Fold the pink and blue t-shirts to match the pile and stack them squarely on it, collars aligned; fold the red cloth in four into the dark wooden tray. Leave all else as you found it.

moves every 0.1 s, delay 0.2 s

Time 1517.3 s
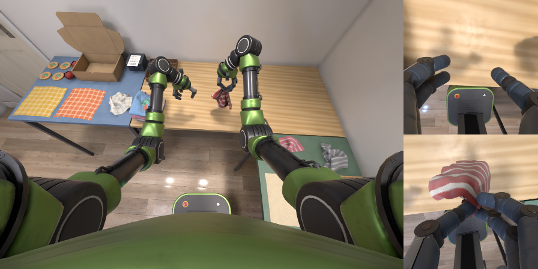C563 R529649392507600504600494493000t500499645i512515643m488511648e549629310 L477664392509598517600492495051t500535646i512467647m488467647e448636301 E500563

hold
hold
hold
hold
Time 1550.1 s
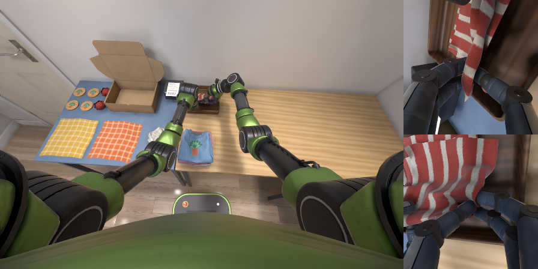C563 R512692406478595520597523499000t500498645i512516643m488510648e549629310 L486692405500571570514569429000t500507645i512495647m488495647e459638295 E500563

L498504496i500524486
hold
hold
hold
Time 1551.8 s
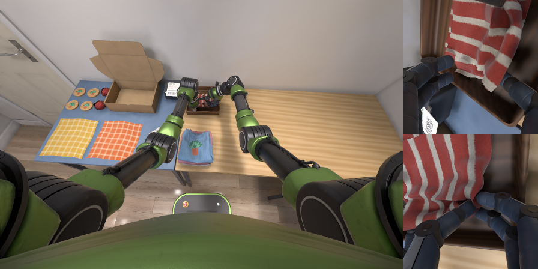C563 R512696405478596518597523498000t500499645i512516643m488511648e549629309 L486693407500579561514561422049t500537645i512471647m488471646e460633302 E500563

L499496503497500500500t500492500
L495497502497497498500
L490498500496494496500
L486497499496494496500
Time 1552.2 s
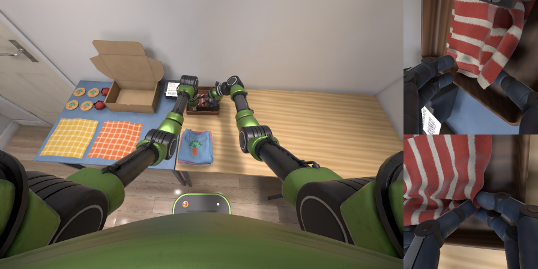C563 R512696405478596518597522498000t500499645i512516643m488511648e549629309 L486692408500580559514559420044t500533646i512472647m488472646e461631305 E500563

L484495498495496497500t500499500
L484494497495499498500
L485493496494500499500
L486491494495500500500
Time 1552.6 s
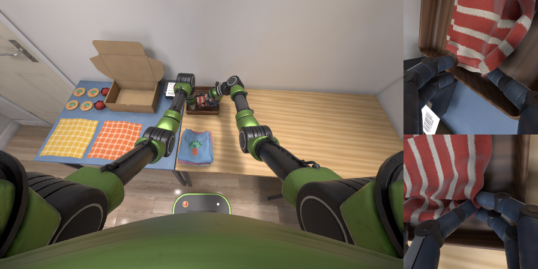C563 R512696405478596518597522498000t500499645i512516643m488511648e549629309 L482691408499583556521555419041t500530645i512472647m488472646e459630307 E500563

L487488492496500500500
L490484490
L492480488
L496476486
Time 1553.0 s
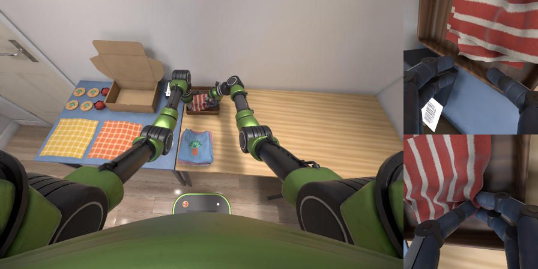C563 R512696405478596518597522498000t500499645i512516643m488511648e549629309 L478689407500586551521550416040t500529645i512472647m488472646e457629308 E500563

L498475485
L499476486
L500480488
L500487492
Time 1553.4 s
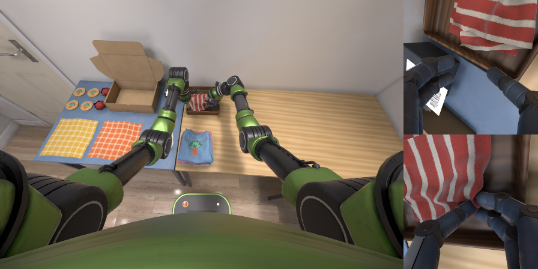C563 R512696405478596518597522498000t500499645i512516643m488511648e549629309 L476682403500587550521549415040t500529645i512472647m488472646e456632305 E500563

hold
hold
hold
R504500498499501498500
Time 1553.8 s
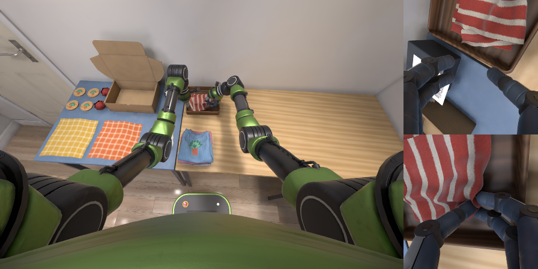C563 R512696405478596518597522498000t500499645i512516643m488511648e549629309 L476677400500587550521549415040t500529645i512472647m488472646e456634303 E500563

R507501497498501495500
R507502496497501492500
R505502496497501491500
R502501496498501491500
R501501496498502491500
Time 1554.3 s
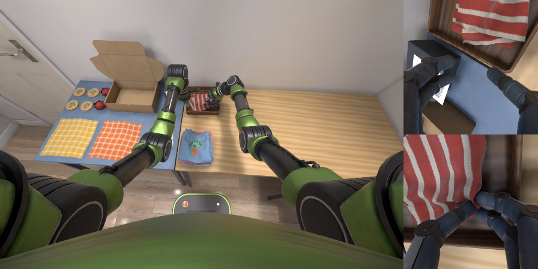C563 R514697404482597516598519497000t500499645i512516643m488511648e549629310 L476677400500587550521549415040t500529645i512472647m488472646e456634303 E500563

R500500497
R500499498499501496500
hold
R500499499
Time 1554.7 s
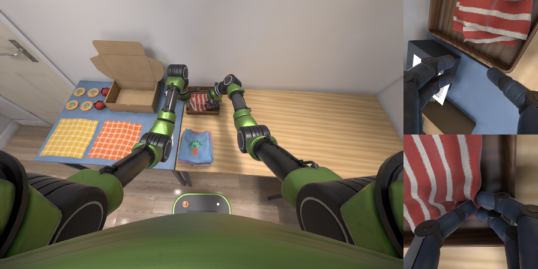C563 R515697403492599514599509495000t500499645i512516643m488511648e547629310 L476677400500587550521549415040t500529645i512472647m488472646e456634303 E500563

hold
hold
R501499498501500498500t500524483i500491497m500472486
R502499498501500495500t500507493i500497500m500487493
R502498498501500493500t500487500i500503503m500504498
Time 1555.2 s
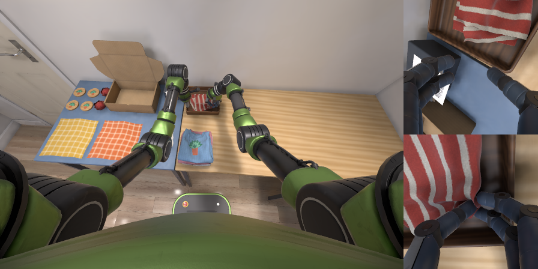C563 R515697403493599513600508495000t500499645i512516643m488511648e546629310 L476677400500587550521549415040t500529645i512472647m488472646e456634303 E500563

R502498498500501492500t500480501i500505503m500511498
R502497498500501492500t500478502i500506503m500513499
R503497498500501492500t500487501i500504501m500510500
R503496499500501492500t500496500i500501500m500504500
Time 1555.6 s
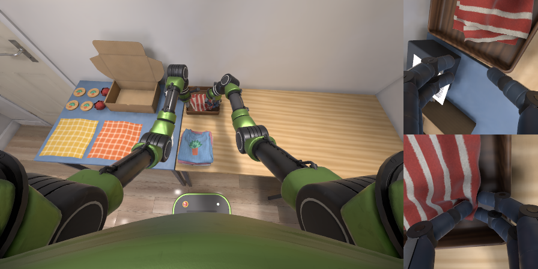C563 R515697403499599514600502495009t500489644i512518645m488512646e545629309 L476677400500587550521549415040t500529645i512472647m488472646e456634303 E500563

R503497498500501492500
R503496498500501492500
R503496498500501492500
R503495498500501492500
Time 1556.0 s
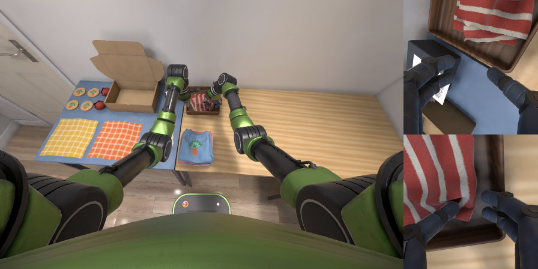C563 R517696403508599514600493494027t500477645i512521646m488521646e544629309 L476677400500587550521549415040t500529645i512472647m488472646e456634303 E500563

R502493499500501493500
R504491499500501494500
R506490499500501496500
R509490498
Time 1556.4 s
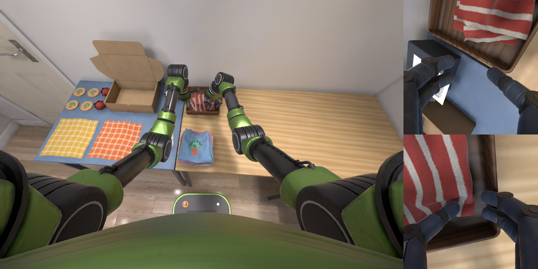C563 R518695403517598514598484493026t500477645i512521646m488521646e542629309 L476677400500587550521549415040t500529645i512472647m488472646e456634303 E500563

R511489498
R513487498500500501500
R514486497500499503500
R515483495500499507500
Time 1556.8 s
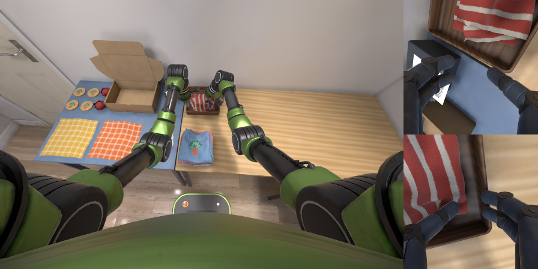C563 R520692403520597514598481492026t500477645i512521646m488521646e542629308 L476677400500587550521549415040t500529645i512472647m488472646e456634303 E500563

R516480492500498510500
R516478489500498512500
R516476488500498512500
R513476487500499510500
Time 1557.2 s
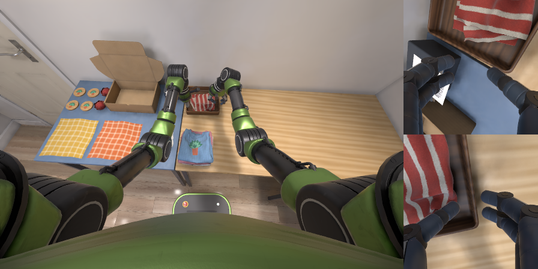C563 R525687402514598514599487493026t500477645i512521646m488521646e546631307 L476677400500587550521549415040t500529645i512472647m488472646e456634303 E500563

R512476487500499508500
R509479489
R506483490
hold
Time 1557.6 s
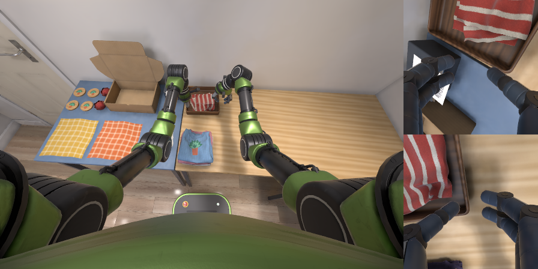C563 R529680398502599514600498495026t500477645i512521646m488521646e551635303 L476677400500587550521549415040t500529645i512472647m488472646e455634303 E500563

R502494496
hold
hold
R500499499
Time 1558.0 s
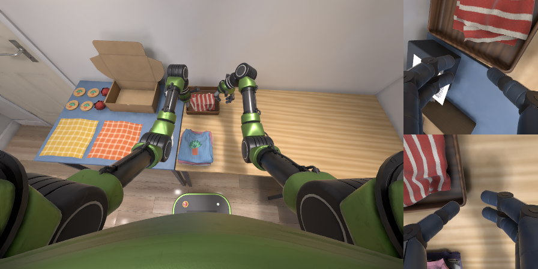C563 R530676396500599514600501495026t500477645i512521646m488521646e552636302 L476677400500587550521549415040t500529645i512472647m488472646e455634303 E500563

hold
hold
hold
R499498500
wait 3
Lt500499500
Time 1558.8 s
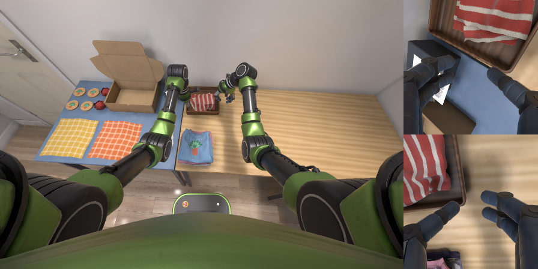C563 R531676396500599514600500495026t500477645i512521646m488521646e552636302 L476677400500587550521549415040t500529645i512472647m488472646e456634303 E500563

Lt500490502i500504502m500504502
Lt500468502i500508506m500508507
Lt500449495i500512508m500512509
Lt500444485i500515506m500515506
Lt500459483i500514503m500514502
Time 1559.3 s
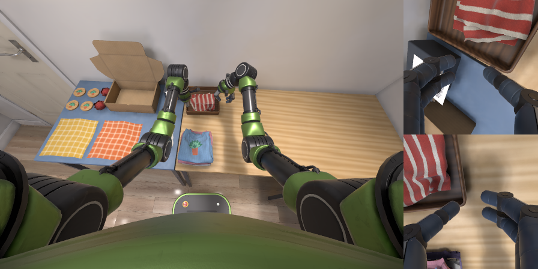C563 R530676396500599514600500495026t500477645i512521646m488521646e552636302 L476677400500587550521549415028t500519648i512474649m488474649e456634303 E500563

Lm500510500
Lt500484490i500506500m500505500
Lt500492495i500513495m500513496
Lt500499497i500516484m500516484
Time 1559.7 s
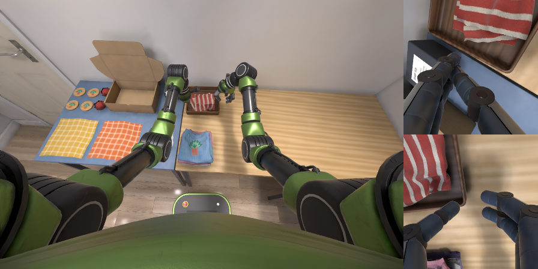C563 R530676396500599514600500495026t500477645i512521646m488521646e552636302 L476677400500587550521549415000t500479644i512477657m488478657e456634303 E500563

Lt500514501i500518465m500515465
Lt500518501i500509457m500511456
Lt500519502i500504464m500504463
Li500498478
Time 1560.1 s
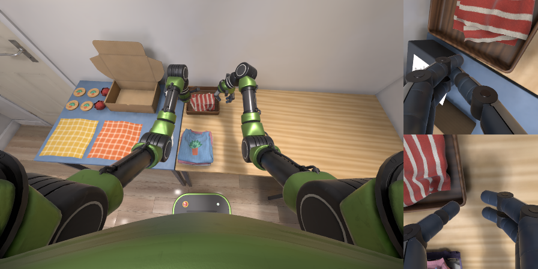C563 R530676396500599514600500495026t500477645i512521646m488521646e552636302 L476677400500587550521549415000t500480642i512485647m488484647e456634303 E500563

Lt500518510i500499489m500500488
Lt500520513i500500492m500500491
Li500500493
Lt500522515
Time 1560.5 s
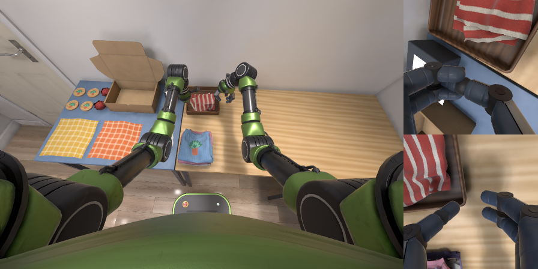C563 R530676396500599514600500495026t500477645i512521646m488521646e552636302 L476677400500587550521549415000t500475626i512486619m488485620e456634303 E500563

Lm500500493
Lt500523517i500499494
Lt500526519m500499493
Lt500523517
R501499498 L500499499499498499500t500522516i500498494
R502498497500500501500 L501500500499495498500t500527519m500498493
R504497495 L501500501499491496500t500524518i500498494
R506497494 L502500502500488495500t500524518i500498494
R507496493501500501500 L503500503500485493500t500529520
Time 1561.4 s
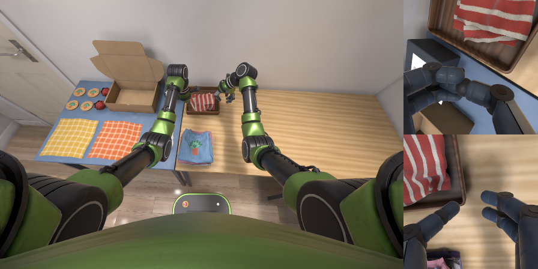C563 R531675396500599514600501495026t500477645i512521646m488521646e552636302 L476677400500587549524548416000t500475625i512486618m488485618e456633303 E500563

R508496493 L503500503499484493500t500527520
R508496493 L503501503499484492500t500525518
R508496493 L503501503499484493500t500523518
R508496493 L503501503500484493500t500529521
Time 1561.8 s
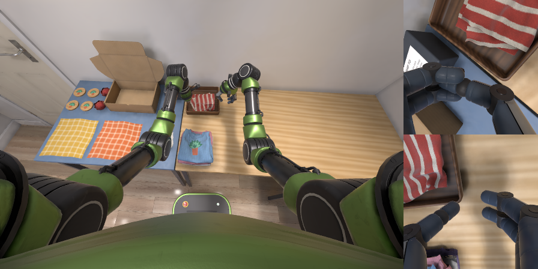C563 R533674394499599515600502495026t500477645i512521646m488521646e553637300 L477678402498587548541545420000t500475624i512485618m488485618e455633304 E500563

R508496493501499501500 L503501503500484493500t500525519
R508496493 L503501503500485492500t500524518
R508497492 L503501503499485492500t500529521i500498494
R508496493 L503500503499485492500t500527521
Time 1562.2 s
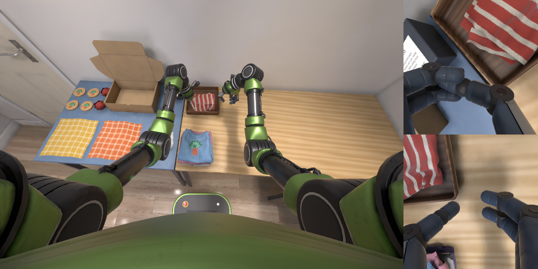C563 R536673392498599515600502495026t500477645i512521646m488521646e554638299 L478678403496588547557541429000t500475624i512485618m488485618e455633304 E500563

R508496493 L503500503499484493500t500525519
R508496493500500501500 L503500503499484493500t500523518
R508496493 L503501503500484493500t500528521
R508496492 L503501503500484492500t500526519
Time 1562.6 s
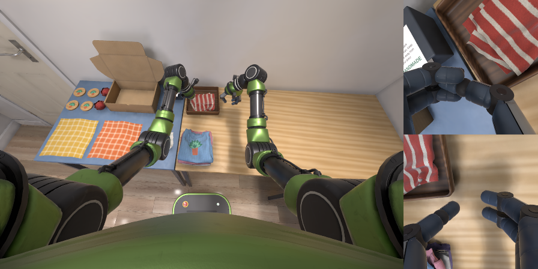C563 R538672390498599516600503496026t500477645i512521646m488521646e555639297 L479679404495589546572535440000t500474624i512485618m488485618e454633304 E500563

R508496493501500501500 L503501503500484492500t500525519
R508496493 L503500503500484492500t500530521
R508496493 L503500503499484493500t500528521m500499493
R508496493 L503500503499485493500t500527519
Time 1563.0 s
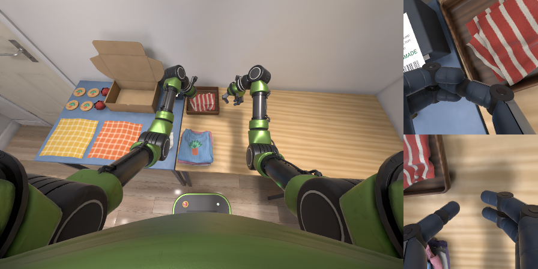C563 R541671388496599516600504496026t500477645i512521646m488521646e557640295 L480679406495590544584528454000t500474624i512485618m488485618e454633304 E500563

R508496493500499501500 L503500503499485493500t500525519
R508497493 L503500503500484492500t500530521
R508496493 L502501503500484492500t500527520i500498494
R508496493501500500500 L502500503500484492500t500525519m500498493
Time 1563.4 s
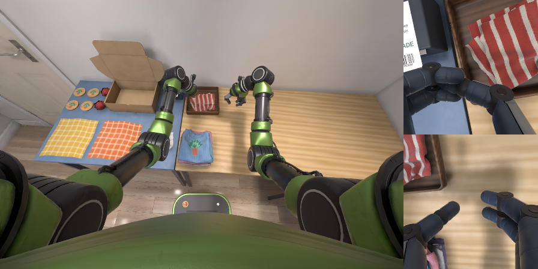C563 R544670387495599516600505496026t500477645i512521646m488521646e558641294 L481680407494591542593520469000t500474624i512485617m488485618e454633304 E500563

R507496493 L503500503500485493500t500530522
R506497493501500501500 L503500502500487494500t500528521
R505497495 L502501502500489495500t500526520
L501500501t500524519
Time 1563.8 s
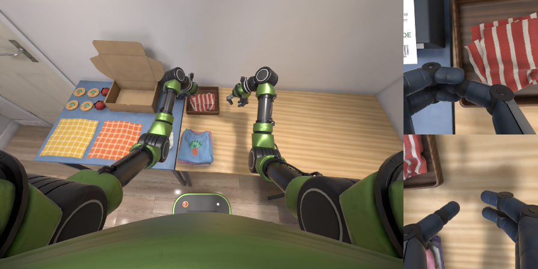C563 R546670385495598517600506497026t500477645i512521646m488521646e559642292 L482680408495591541598512486000t500474624i512485617m488485618e453634303 E500563

R502498498 L500500500500496498500t500530522
Lt500526520
Lt500525519
Lt500530522
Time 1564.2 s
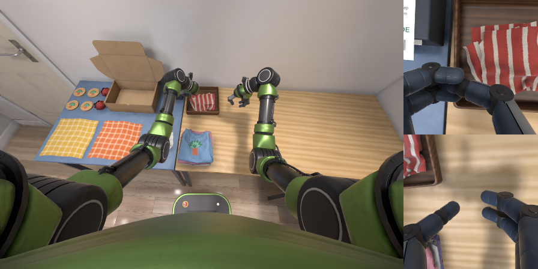C563 R547669384494598518600507497026t500477645i512521646m488521646e559642292 L482680409495591540599508494000t500474624i512485617m488484618e453635302 E500563

Lt500528521
Lt500526517i500500491m500500491
Lt500526518i500501491m500501491
hold
Lt500526520i500501492m500501492
Li500502493m500502492
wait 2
Lm500502492
Li500502492
Lt500525519m500502492
hold
Lt500524519i500502492m500503492
hold
Lt500524519m500502492
Lt500512510i500507501m500507501
Lt500524519i500508503m500508503
Lt500522517i500500505m500501505
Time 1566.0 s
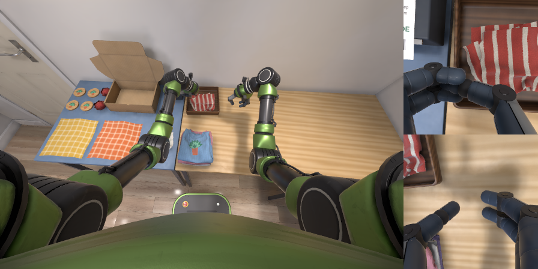C563 R547669384494598517600507497026t500477645i512521646m488521646e559642292 L482680409495591540599508494000t500476623i512487617m488486617e453635302 E500563

Lt500523515i500495506m500496506
Lt500522513i500491507m500492507
Lt500522513i500491507m500491507
Lt500522513i500490507m500490507
Lt500523512i500489507m500489507
Li500488507m500488507
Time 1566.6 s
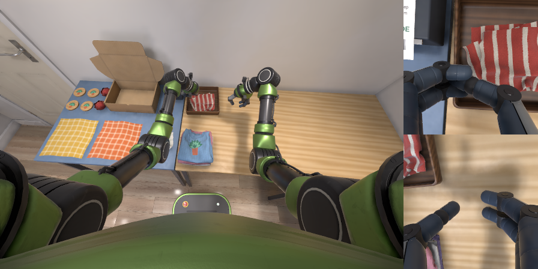C563 R547669384494598517600507497026t500477645i512521646m488521646e559642292 L482680409495591540599508494000t500485631i512493625m488493626e453635302 E500563

Lt500523512i500487507m500488507
Lt500523512i500486508m500487507
Lt500523512m500486508
Lt500523512
Lt500523512i500485508m500485508
Li500484508
Lm500484508
hold
hold
Lt500523511i500483508
hold
Lm500483508
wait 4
L504498498
L509497497
L517496496
L523495495
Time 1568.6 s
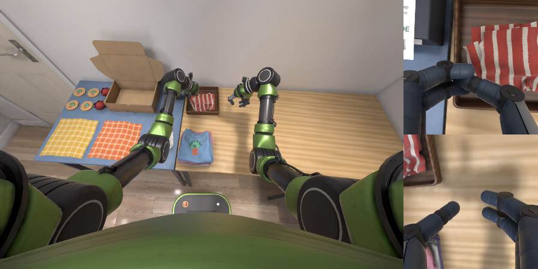C563 R547669384494598517600507497026t500477645i512521646m488521646e559642292 L483680409495591540599508494000t500488633i512495628m488495629e454635302 E500563

L527494494
L527494494
L524494494
L518495495501500500500
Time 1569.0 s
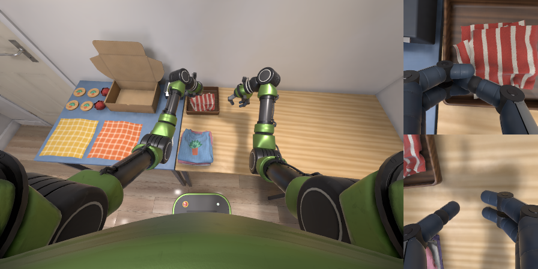C563 R547669384494598517600507497026t500477645i512521646m488521646e559642292 L489679408495591540599508494000t500488633i512495628m488495629e456635302 E500563

L511497496
hold
hold
L500499499
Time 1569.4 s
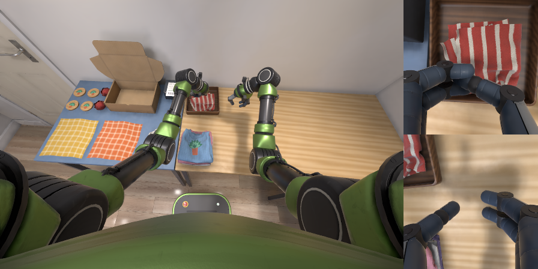C563 R547669384494598517600507497026t500477645i512521646m488521646e559642292 L496678406495591541599509494000t500488633i512495628m488495629e459634301 E500563

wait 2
Lt500526513m500481510
Lt500536517i500471515m500469516
Lt500561519i500450521m500450520
Lt500575516i500436519m500439516
Lt500582509i500433515m500450503
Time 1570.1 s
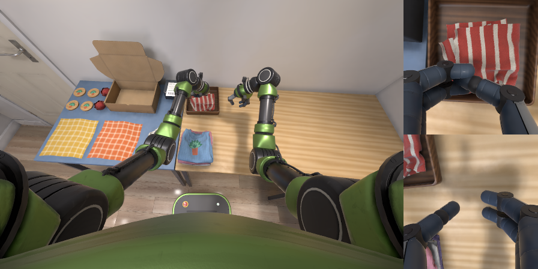C563 R547669384494598517600507497026t500477645i512521646m488521646e559642292 L496678406495591541599508494000t500489634i512496630m488493633e459635301 E500563

Lt500578505i500425508
Lt500533492i500470494m500488497
Lt500512496
Lt500504498
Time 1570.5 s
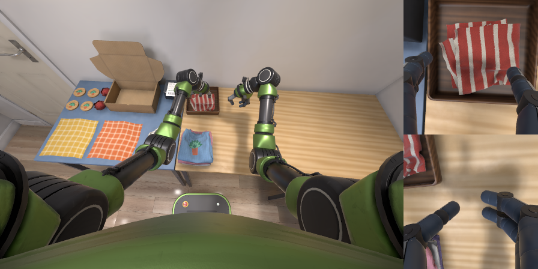C563 R547669384494598517600507497026t500477645i512521646m488521646e559642292 L496678406495591541599508494114t500565650i512437650m488430648e459635301 E500563

L500499500500500499500
L501500503502500498500
L501501507504501495500m500501500
L502503510506501493500t500499500i500501500
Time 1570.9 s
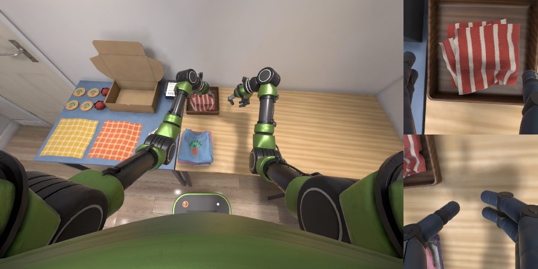C563 R547669384494598517600507497026t500477645i512521646m488521646e559642292 L496678406495591541599508494126t500576646i512425647m488425646e459634301 E500563

L502505512507502490500
L503507513508502489500
L502508512508502489500
L502510510509502489500
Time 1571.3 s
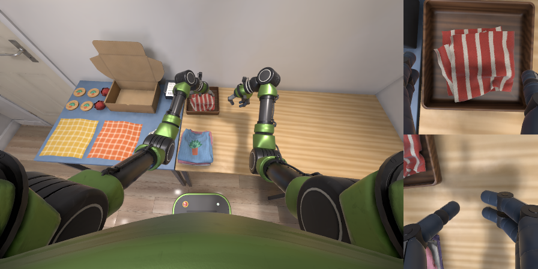C563 R547669384494598517600507497026t500477645i512521646m488521646e559642292 L497679410501589545600502493126t500575646i512426647m488426647e458635301 E500563

L500511509508502490500
L500512507508502490500
L499512505506502492500
L499514503504501495500
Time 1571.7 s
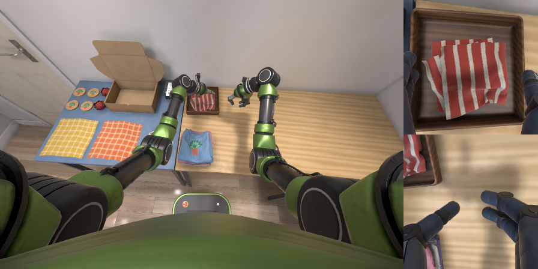C563 R547669384494598517600507497026t500477645i512521646m488521646e559642292 L498682414513584553599491490126t500575646i512426647m488426646e456636301 E500563

L498516502
L499519502
L499518502
L499516501
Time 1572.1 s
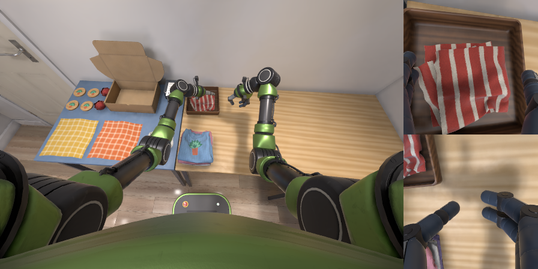C563 R547669384494598517600507497026t500477645i512521646m488521646e559642292 L498686416519580557598485488126t500575646i512426647m488426646e454636301 E500563

L499511500
hold
L500502498
hold
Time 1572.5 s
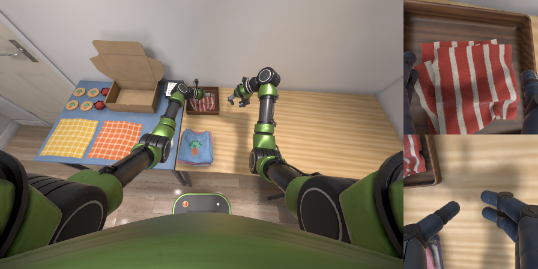C563 R547669384494598517600507497026t500477645i512521646m488521646e559642292 L498692416519580557598485488126t500575646i512426647m488426646e454634302 E500563

hold
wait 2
L500501499
L500502499501500500500
L500503499
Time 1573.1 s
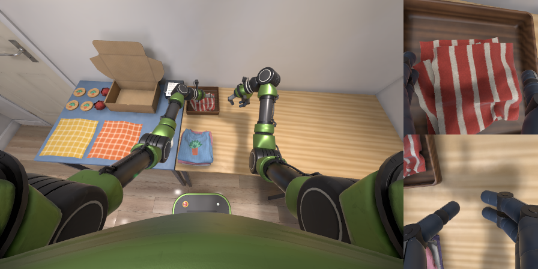C563 R547669384494598517600507497026t500477645i512521646m488521646e559642292 L498693416519580557598485488126t500575646i512426647m488426646e455634302 E500563

L499503499
L499504499
L499504499
L499504499
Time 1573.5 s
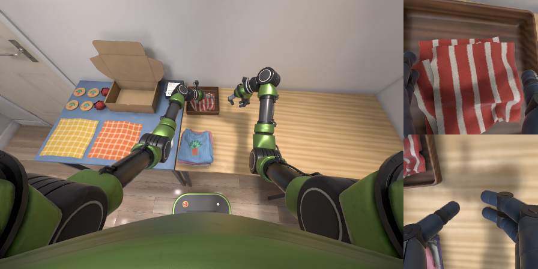C563 R547669384494598517600507497026t500477645i512521646m488521646e559642292 L498694416519579558598485488126t500575646i512426647m488426646e455634302 E500563

L500503499
L500503499
L500503499
L500504499
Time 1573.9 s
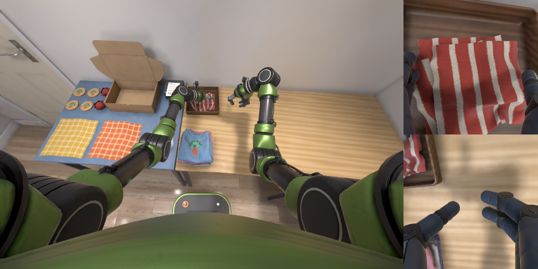C563 R547669384494598517600507497026t500477645i512521646m488521646e559642292 L498696416519579558598485488126t500575646i512426647m488426646e455634303 E500563

L499503499
L499503499
L499504498
L499504498
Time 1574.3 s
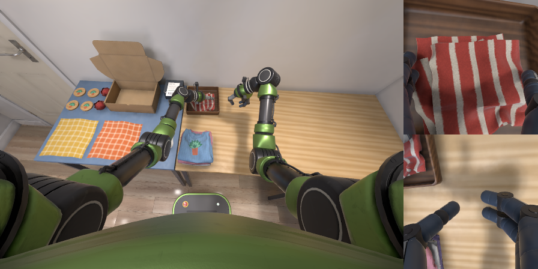C563 R547669384494598517600507497026t500477645i512521646m488521646e559642292 L498697416519579558598485488126t500575646i512426647m488426646e455633304 E500563

L500499499
hold
L499498499
hold
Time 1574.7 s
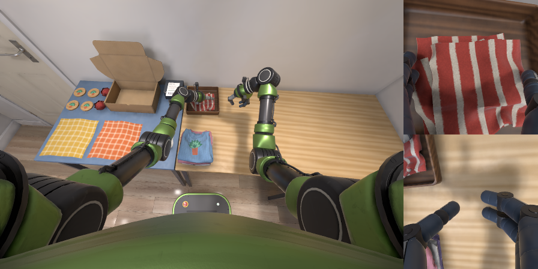C563 R547669384494598518600507497026t500477645i512521646m488521646e559642292 L498697417518579558598486488126t500575646i512426647m488426646e455633304 E500563

hold
hold
L500499498500500499500
hold
L500500499
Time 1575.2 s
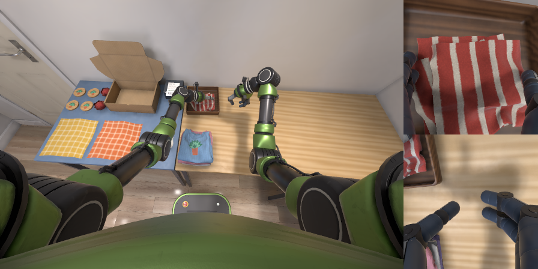C563 R547669384494598517600507497026t500477645i512521646m488521646e559642292 L498697417519579558598485488126t500575646i512426647m488426646e455633304 E500563

L500500500m500500501
L501499502
L501499504
L501499505
L501499506
